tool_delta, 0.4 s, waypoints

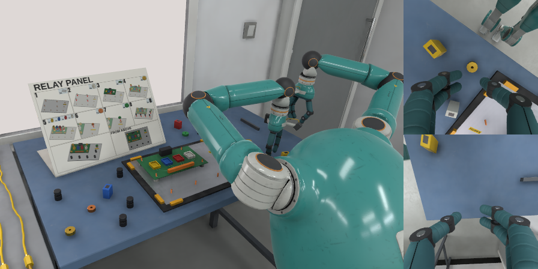R 430 508 1195, -1 100 0, -58 -1 81, 30, tips 0 -24 146, 12 23 147, -12 22 147. L 292 559 998, -1 100 1, -42 0 -91, 30, tips 0 24 146, 12 -22 146, -12 -23 147. Base. Camera 623, 4 46 89, 100 -8 0

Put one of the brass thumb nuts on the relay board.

R501501500500500500501t500500500i500500500m500500500 L512505548500500500501t500500500i500500500m500500500 B501500500
